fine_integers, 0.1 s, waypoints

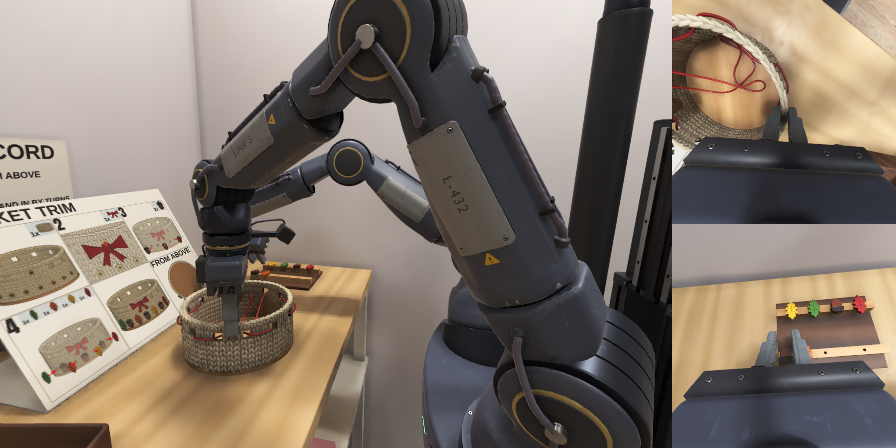R 635 -316 61, 0 -71 -71, -100 0 0, 21. L 482 83 85, 0 0 -100, -40 92 0, 11. Base. Camera 213 520 347, 22 -95 -20, -97 -23 1
63510,-31622,6092,17651,-17578,7261,2118,48203,8300,8550,-6379,30727,10,1100,0,0,0

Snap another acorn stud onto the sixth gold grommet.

63464,-31428,5692,17654,-17575,7251,2118,48203,8300,8550,-6391,30733,14,0,17,-23,-1
